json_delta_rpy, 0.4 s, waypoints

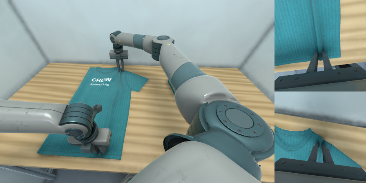R 766 -467 15, 4 -4 -100, -70 -71 0, 19. L 337 -45 14, 0 0 -100, -70 -72 0, 19. Base. Head -42 45. Camera 115 -56 536, 52 -47 -71, -67 -74 0

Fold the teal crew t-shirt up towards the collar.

{"right": {"position": {"x": 4.9, "y": 5.1, "z": -4.0}, "rotation": {"roll": -0.1, "pitch": 0.0, "yaw": 0.3}, "grip": 0.07}, "left": {"position": {"x": 5.2, "y": 5.3, "z": -2.7}, "rotation": {"roll": 0.1, "pitch": -0.1, "yaw": -0.4}, "grip": 0.07}, "base": {"forward": 0.4, "left": 0.5, "turn_left": 0.0}, "head": {"pan": 0.2, "tilt": 0.1}}
